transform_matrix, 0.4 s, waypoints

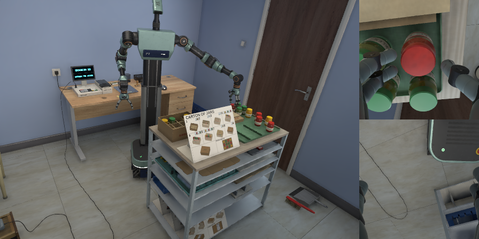R 98 -278 802, 0 1 -100, -9 100 1, 126, tips 0 -75 146, 12 74 147, -12 74 147. L 367 702 958, 0 0 -100, -97 -23 0, 55, tips 0 36 145, 12 -35 146, -12 -35 147. Base. Camera 2214 -298 1751, -86 24 -45, 22 97 9
right matrix: -0.996 -0.085 0.002 0.098 -0.085 0.996 0.008 -0.278 -0.002 0.008 -1.000 0.802; gripper: 0.126; thumb: 0.000 -0.075 0.146; index: 0.012 0.074 0.147; middle: -0.012 0.074 0.147
left matrix: 0.226 -0.974 0.001 0.367 -0.974 -0.226 0.000 0.702 0.000 -0.001 -1.000 0.958; gripper: 0.055; thumb: 0.000 0.036 0.145; index: 0.012 -0.035 0.146; middle: -0.012 -0.035 0.147
base: 0.000 0.000 0.000

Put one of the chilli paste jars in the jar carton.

right matrix: -0.996 -0.086 0.001 0.098 -0.086 0.996 0.009 -0.278 -0.002 0.008 -1.000 0.802
left matrix: 0.226 -0.974 0.001 0.367 -0.974 -0.226 0.002 0.702 -0.002 -0.002 -1.000 0.945; gripper: 0.039; thumb: 0.000 0.028 0.145; index: 0.012 -0.027 0.146; middle: -0.012 -0.027 0.146
